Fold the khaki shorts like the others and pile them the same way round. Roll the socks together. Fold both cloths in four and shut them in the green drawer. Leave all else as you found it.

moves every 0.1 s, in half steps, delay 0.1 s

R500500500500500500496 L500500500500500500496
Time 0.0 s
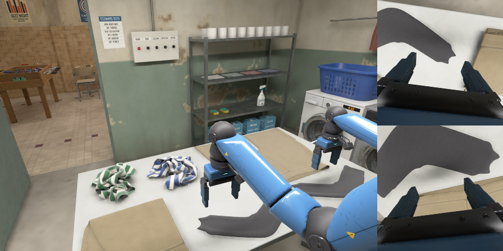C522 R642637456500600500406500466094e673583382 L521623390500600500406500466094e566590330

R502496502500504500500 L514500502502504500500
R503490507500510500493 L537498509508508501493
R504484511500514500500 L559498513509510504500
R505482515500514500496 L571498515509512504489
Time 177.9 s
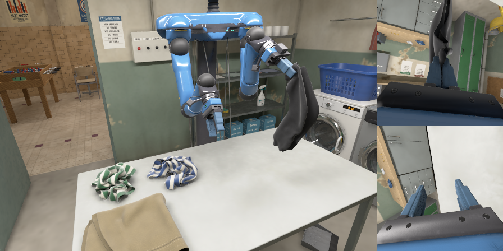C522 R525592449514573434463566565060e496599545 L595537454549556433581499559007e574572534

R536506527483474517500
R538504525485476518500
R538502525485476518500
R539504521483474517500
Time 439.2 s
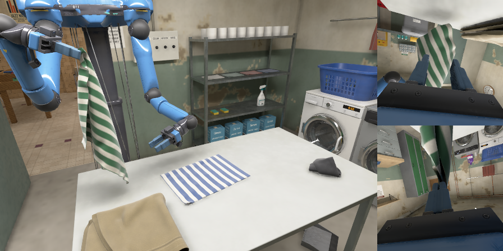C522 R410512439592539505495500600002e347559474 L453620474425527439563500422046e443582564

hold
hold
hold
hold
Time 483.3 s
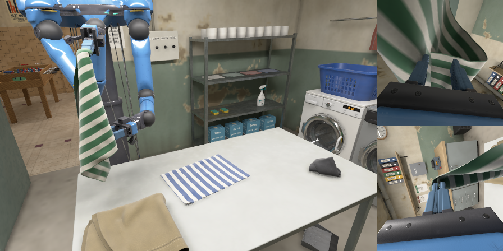C522 R415511436515534407486594532002e380565506 L413589441442500418582500442046e432583567

R502498500500512500500 L502498502500490500521
R502500500500512500500 L500498500500492500500
R502500500500512500500 L498498500500492500506
R502498498500512500500 L496500497500490500500
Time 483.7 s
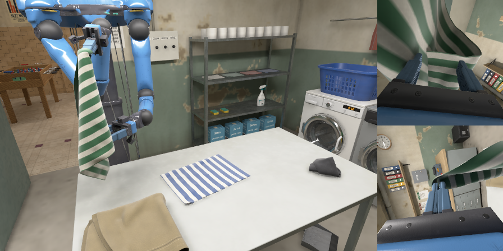C522 R416511436506534406489594533002e382563507 L413588441448500415585500448072e431583570

R502498498500512500500 L497500493500490500506
R502500500500512498500 L496500489500492500500
R502500500500512500500 L494500487500492500506
R502500498500512500500 L494500489500490500500
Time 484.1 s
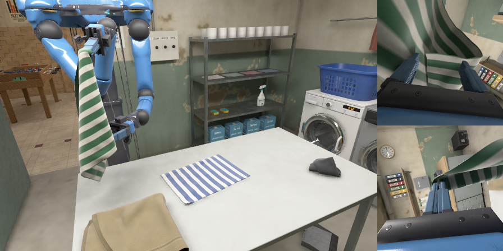C522 R416511436498534406492594534002e385562508 L413588439454500411589500454084e431583571

R502500498500512500500 L497500491500492500500
R500498500 L499500496500496500500
hold
hold
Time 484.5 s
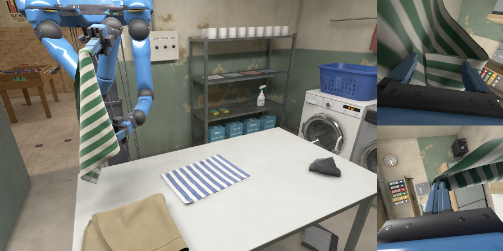C522 R417511436490534407495594535002e387560508 L412589437459500409591500459090e431583571

hold
hold
hold
hold
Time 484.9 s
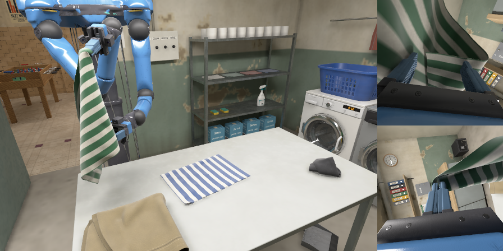C522 R417511436490534406495594535002e387560508 L412589437459500409591500459090e431583571

hold
hold
hold
hold
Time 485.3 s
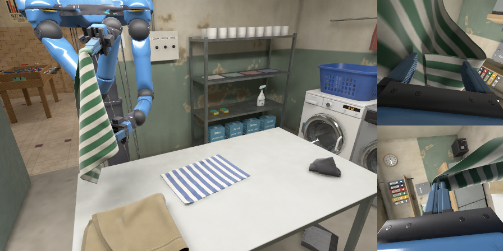C522 R417511436490534406495594535002e387560508 L412589437459500409591500459090e431583571

hold
hold
hold
hold
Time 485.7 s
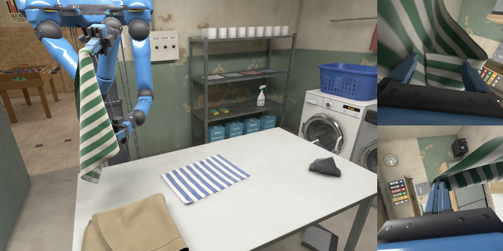C522 R417511436490534406495594535002e387560508 L412589437459500409591500459090e431583571

hold
hold
hold
R500500500501502496500 L510496524500500500497
R500500500499502494500 L522494549500500500493
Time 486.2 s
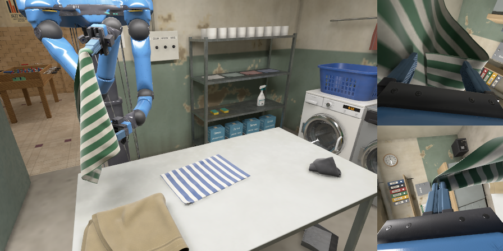C522 R417511436490534407495594535002e387560508 L412588438459500409591500459090e431583571

R500498502499502494500 L527490566
R499498504499502494500 L530488572498500500490
R500498502499504492500 L529490566
R500500500499504492500 L523492553
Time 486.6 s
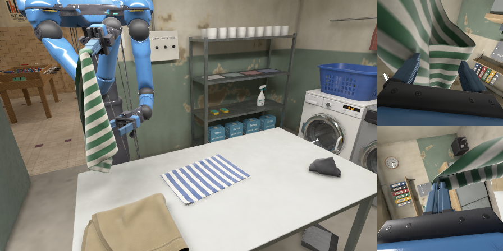C522 R417511436490534407501594534002e386560508 L419587453459500409591500459080e429583583

R500500500499506484500 L516494535
R500500498498508475500 L510496522500500500497
R500500498497510471500 L507496518
R498500500497512471500 L507496516
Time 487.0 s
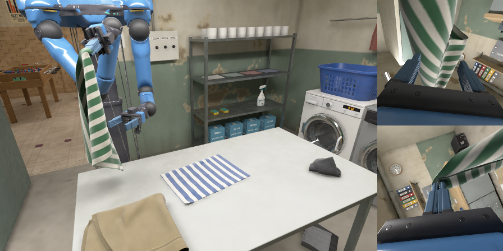C522 R417511436490535407516593533002e387560508 L422586460459500409591500459077e427583591

R500498502497512469500 L507494516
R500498502495510469500 L505494515
R500500502495510469500 L505496515
R500500500497512469500 L506496513500500500496
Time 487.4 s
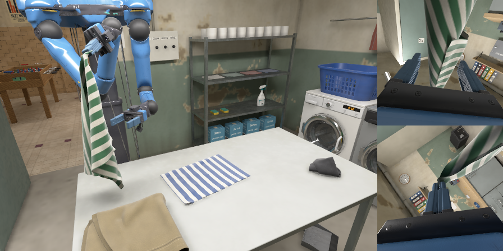C522 R417511436491534406541587528002e387560508 L423585464459500409591500459077e425582594

R500498500497512471500 L504496511
R500498500497510471500 L503496509500500500495
R500500500497510469500 L503498507
R498500500497512469500 L503498507
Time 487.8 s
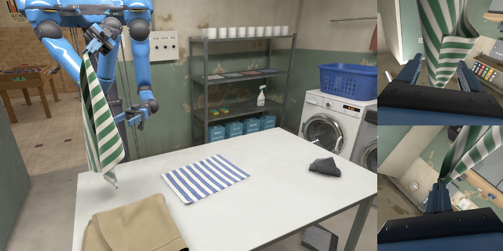C522 R417511436491534407562576522002e387560508 L424584466459500409591500459072e424582596

R498500502495512469500 L503496507
R500498502495512469500
R500498500497510469500 L500498502500500500497
R500500500497510469500 L500500502500500500497
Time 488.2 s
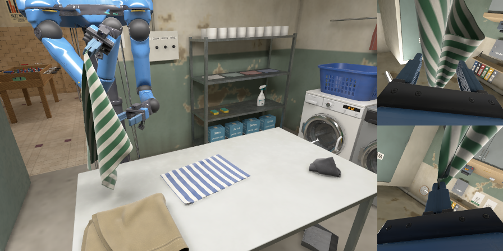C522 R417511436490534407580559513002e386560508 L425583467459500409591500459069e424581596

R500500500497512471500
R500498500497512471500
R500498500497510469500
R500500502497510471500
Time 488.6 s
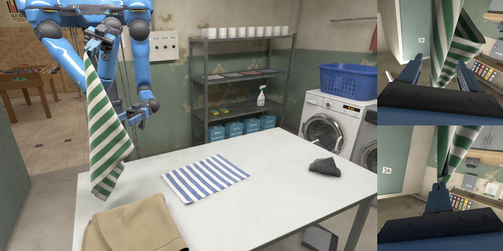C522 R417511436490534407592539504002e387560508 L425584467459500409591500459069e424581597

R500500502497506483500 L500498500
hold
hold
L500500500
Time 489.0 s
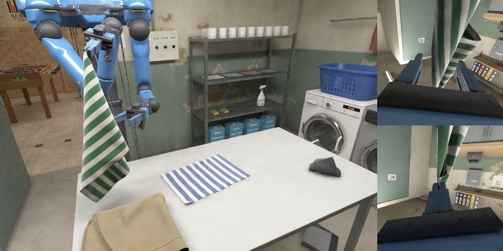C522 R417511436490534406596529501002e386560508 L425583467459500409591500459069e424581596

hold
hold
R500500500499506486500
R500500500497510471500
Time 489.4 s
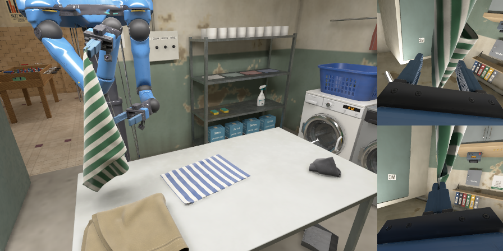C522 R417511436490534406596527500002e386560508 L425584467459500409591500459069e424581596

R500498500497512469500
R498498500497512469500
R500498500497510469500
R500500500497510471500
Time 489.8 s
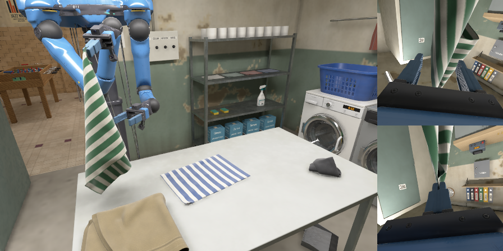C522 R417511436490534407600503491002e387560508 L425584467459500409591500459069e424581596

R498500502495512469500
R500500502495512469500
R500498500497510469500
R500498500497510469500
